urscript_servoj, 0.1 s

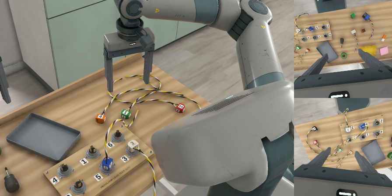R joints 103 50 -85 112 -77 101 -95, 541 -267 211, 1 -1 -100, 35 94 -1, 102. L joints 102 26 -73 89 -79 112 -113, 615 124 288, 0 0 -100, 0 100 0, 128. Torso joints 632. Camera -1 215 816, 51 -53 -67, -68 -73 6
servoj([1.8028, 0.8706, -1.4757, 1.9597, -1.3399, 1.7684, -1.6630]) # right
rq_move(52) # right
servoj([1.7754, 0.4491, -1.2765, 1.5530, -1.3817, 1.9521, -1.9736]) # left
rq_move(0) # left
set_torso([0.632])

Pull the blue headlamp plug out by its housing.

servoj([1.8148, 0.7903, -1.4892, 2.0622, -1.2999, 1.7107, -1.3166]) # right
rq_move(64) # right
servoj([1.7762, 0.4492, -1.2759, 1.5530, -1.3814, 1.9524, -1.9735]) # left
